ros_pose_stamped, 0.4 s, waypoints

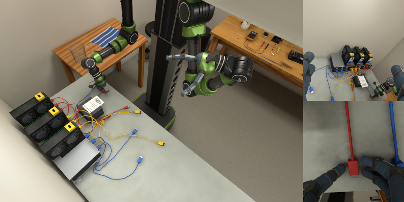R 385 -157 878, -6 0 -100, 3 -100 0, 25, tips 0 -21 145, 12 21 147, -12 20 146. L 367 352 1426, 81 -50 -29, -40 -85 34, 126, tips 0 75 145, 12 -74 147, -12 -74 147. Base. Camera 804 552 1934, -46 -32 -83, -65 76 7
right_pose: {position: {x: 0.3850, y: -0.1569, z: 0.8780}, orientation: {x: -0.999, y: -0.013, z: 0.030, w: 0.001}}
right_gripper: {position: 0.0247}
right_thumb: {thumb_x: 0.0000, thumb_y: -0.0214, thumb_z: 0.1451}
right_index: {index_x: 0.0115, index_y: 0.0206, index_z: 0.1470}
right_middle: {middle_x: -0.0115, middle_y: 0.0201, middle_z: 0.1462}
left_pose: {position: {x: 0.3671, y: 0.3523, z: 1.4256}, orientation: {x: 0.801, y: -0.076, z: 0.532, w: 0.263}}
left_gripper: {position: 0.1261}
left_thumb: {thumb_x: 0.0000, thumb_y: 0.0752, thumb_z: 0.1454}
left_index: {index_x: 0.0115, index_y: -0.0741, index_z: 0.1465}
left_middle: {middle_x: -0.0115, middle_y: -0.0741, middle_z: 0.1465}
base: {forward: 0.0000, left: 0.0000, turn_left: 0.000}

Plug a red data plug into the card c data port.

right_pose: {position: {x: 0.3841, y: -0.1574, z: 0.8741}, orientation: {x: -1.000, y: -0.012, z: 0.029, w: 0.000}}
right_gripper: {position: 0.0169}
right_thumb: {thumb_x: 0.0000, thumb_y: -0.0174, thumb_z: 0.1451}
right_index: {index_x: 0.0115, index_y: 0.0149, index_z: 0.1464}
right_middle: {middle_x: -0.0115, middle_y: 0.0161, middle_z: 0.1462}
left_pose: {position: {x: 0.3671, y: 0.3522, z: 1.4257}, orientation: {x: 0.801, y: -0.076, z: 0.532, w: 0.263}}
base: {forward: 0.0000, left: 0.0001, turn_left: 0.000}
